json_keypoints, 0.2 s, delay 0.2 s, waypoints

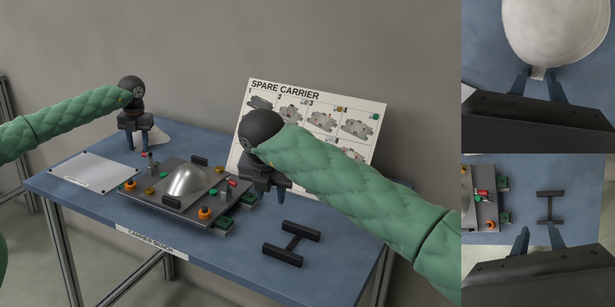R 732 -63 175, 38 10 -92, 25 -97 0, 37. L 946 579 13, 0 0 -100, 45 -89 0, 40. Base. Camera 12 -466 726, 72 51 -48, 57 -82 -1
{"right": {"points": [686.2, -74.7, 285.0, 725.3, -35.3, 175.0, 739.3, -90.3, 174.8]}, "left": {"points": [945.4, 579.1, 133.4, 959.3, 552.2, 13.5, 932.1, 605.4, 13.3]}, "base": [0.0, 0.0, 0.000]}

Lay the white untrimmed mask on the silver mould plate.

{"right": {"points": [685.7, -74.7, 285.2, 724.9, -35.2, 175.2, 738.9, -90.2, 175.0]}, "left": {"points": [945.6, 578.6, 131.7, 954.6, 561.5, 11.7, 936.2, 596.8, 11.8]}, "base": [-0.3, -0.1, 0.000]}
